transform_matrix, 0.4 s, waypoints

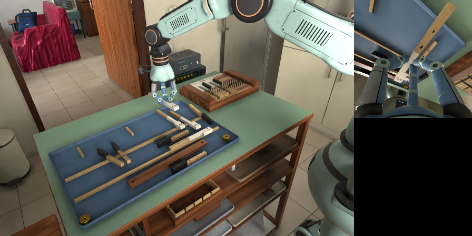R 596 248 936, -5 1 -100, 8 -100 -1, 6, tips 0 -18 147, 4 6 145, -8 5 145. Base. Camera -158 684 1415, 70 -45 -55, -57 -82 -5
matrix: 0.996 0.081 -0.046 0.596 0.081 -0.997 0.011 0.248 -0.045 -0.015 -0.999 0.936; gripper: 0.006; thumb: 0.000 -0.018 0.147; index: 0.004 0.006 0.145; middle: -0.008 0.005 0.145
base: 0.000 0.000 0.000

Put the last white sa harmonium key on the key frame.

matrix: 0.712 0.701 -0.042 0.612 0.701 -0.713 -0.011 0.168 -0.038 -0.021 -0.999 0.939; gripper: 0.000; thumb: 0.000 -0.003 0.139; index: -0.008 -0.006 0.135; middle: 0.005 -0.002 0.136
base: 0.000 0.001 0.000
